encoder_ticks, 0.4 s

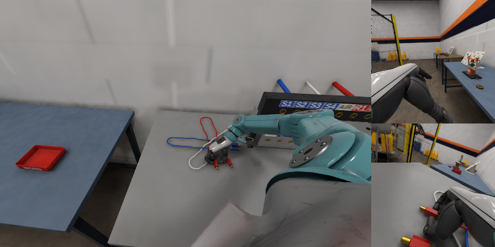R joints 22 67 -51 63 136 -63 -87, 319 -435 821, -24 28 -93, 61 79 8, 9, tips 17 30 106, 18 64 108, 6 43 74. L joints -36 42 38 134 19 -48 86, 394 476 1064, 68 -21 -70, -52 -82 -25, 72, tips 15 12 123, 16 -106 124, 6 -44 74. Torso joints 386. Base. Head -42 42. Camera 105 -56 1449, 55 -50 -67, -67 -74 0
2296,2813,1466,2763,3596,1328,1054,9,17,30,106,18,64,108,6,43,74,1635,2530,2479,3575,2267,1501,3027,72,15,12,123,16,-106,124,6,-44,74,386,0,0,2048,1570,2527

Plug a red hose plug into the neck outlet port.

2296,2812,1466,2762,3596,1327,1054,5,18,33,105,18,59,106,6,43,75,1635,2530,2479,3575,2267,1500,3028,72,15,12,123,16,-106,124,6,-44,74,386,0,0,2048,1571,2527
